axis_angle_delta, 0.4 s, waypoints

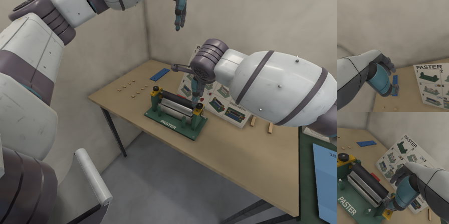R 630 326 955, -1 0 -100, 88 48 -1, 60, tips 25 15 153, 34 95 154, 9 95 154. L 775 592 1169, 0 0 -100, -82 -57 0, 43, tips 22 -26 153, 34 -90 154, 9 -89 154. Base. Head 47 45. Camera 204 60 1348, 49 51 -71, 73 -69 0

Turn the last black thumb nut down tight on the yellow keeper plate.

right position: 2.2 -2.6 0.0; rotation: 0.93 -0.29 -0.24 0.4; gripper: 5.1; thumb: -0.2 0.9 0.0; index: 0.0 0.0 0.0; middle: 0.0 -0.1 0.0
left position: 0.1 -0.1 0.0; rotation: 0.03 0.31 -0.95 0.4; gripper: 4.3; thumb: 0.1 0.0 0.0; index: -0.1 -0.1 0.0; middle: 0.0 0.0 0.0
base: 0.0 0.0 0.0
